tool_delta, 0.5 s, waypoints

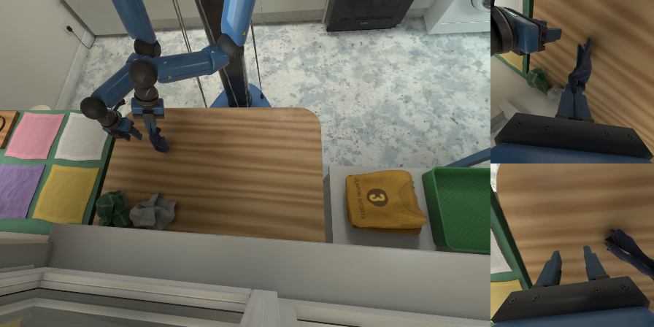R -580 799 410, 0 100 0, 100 0 1, 43. L -422 670 371, -34 89 -29, 90 40 16, 6. Base. Camera 1028, -11 94 32, 99 12 0

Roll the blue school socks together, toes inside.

L486479474509498505499 B500500500
